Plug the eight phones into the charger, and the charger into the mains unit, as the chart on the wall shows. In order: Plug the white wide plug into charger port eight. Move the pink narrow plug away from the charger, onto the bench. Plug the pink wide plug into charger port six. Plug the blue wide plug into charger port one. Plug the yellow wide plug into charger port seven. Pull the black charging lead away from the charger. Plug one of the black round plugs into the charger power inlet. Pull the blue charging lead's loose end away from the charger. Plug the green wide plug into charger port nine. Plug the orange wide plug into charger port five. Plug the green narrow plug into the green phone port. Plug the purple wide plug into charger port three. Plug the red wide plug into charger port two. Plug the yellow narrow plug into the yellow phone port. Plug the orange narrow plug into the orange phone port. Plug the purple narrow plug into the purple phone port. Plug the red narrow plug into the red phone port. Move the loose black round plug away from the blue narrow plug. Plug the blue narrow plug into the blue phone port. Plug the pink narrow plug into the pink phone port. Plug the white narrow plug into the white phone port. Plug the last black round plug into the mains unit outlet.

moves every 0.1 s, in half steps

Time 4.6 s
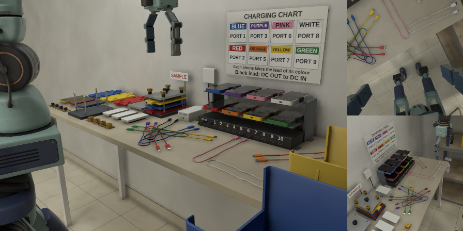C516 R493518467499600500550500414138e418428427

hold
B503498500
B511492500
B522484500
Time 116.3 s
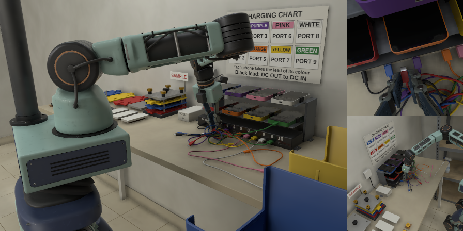C516 R539595533521596520570500429015e537506435

hold
hold
hold
hold
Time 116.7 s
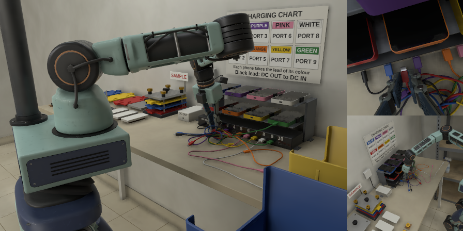C516 R539595533521596521571500429015e537506435

hold
hold
hold
hold
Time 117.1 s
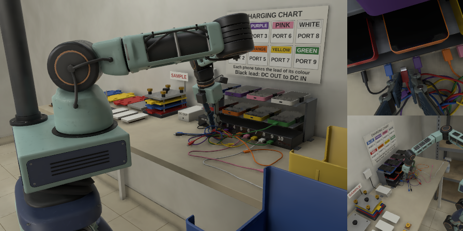C516 R539595533521596521571500429015e537506435

hold
R502502501503500503500
R504502502506500507500
R504502502509498510500
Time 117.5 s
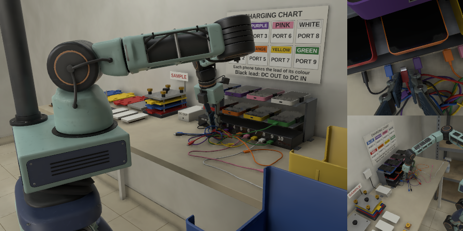C516 R539595534517596523571504429015e537507433

R505502502510498511500
R508502501509498508500
R505500502506498507500
R503500503
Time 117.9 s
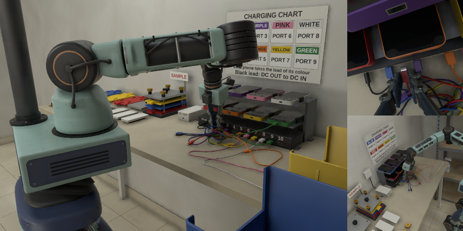C516 R540595534511595528571512431015e538510428

R504502506
R506502507
R508502508e500510504
R508500508
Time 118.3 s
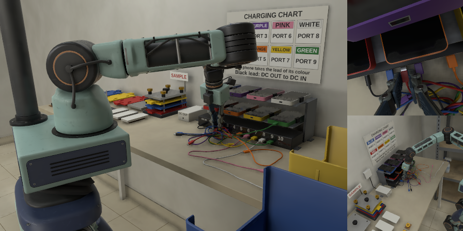C516 R542595535510595528571513431015e538511429

R510502511
R514502513
R519502517
R517502516
